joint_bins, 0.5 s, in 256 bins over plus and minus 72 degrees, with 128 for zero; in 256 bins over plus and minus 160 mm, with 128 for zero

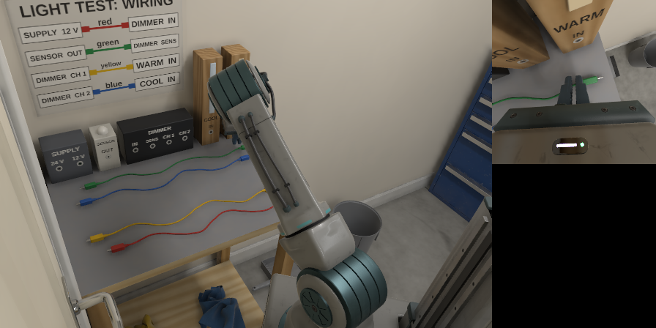R joints 41 55 -39 84 57 35 -39, 351 -619 888, 17 -37 -91, -90 -43 0, 6. Torso joints 521. Base. Camera 183 407 1616, 10 -78 -62, -98 -19 8

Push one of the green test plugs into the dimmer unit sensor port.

109 144 97 120 123 143 200 47 129 128 128 128
